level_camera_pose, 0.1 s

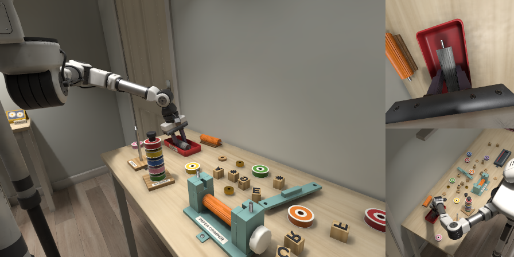R -82 363 883, 21 97 7, -79 21 -58, 31. Base. Camera 389, -2 32 95, 100 8 0
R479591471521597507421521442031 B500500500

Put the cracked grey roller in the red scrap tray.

R479591471522597507421521442041
